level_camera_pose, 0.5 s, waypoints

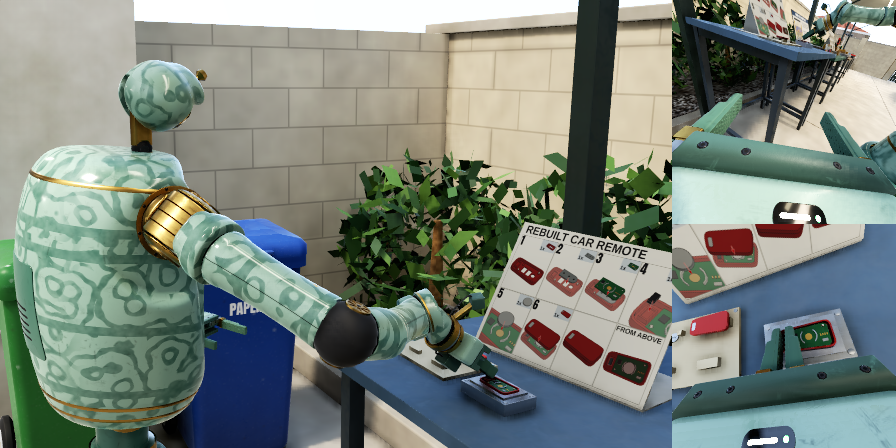R 292 544 1325, 68 63 37, 48 0 -88, 5. L -262 642 1756, 86 7 -50, -50 1 -87, 110. Base. Camera 1476, 0 20 98, 100 -1 0
R573636581568563537548500412005 L435661689586507450450501413110 B500500500

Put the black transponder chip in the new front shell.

R573637581568563537548500412007
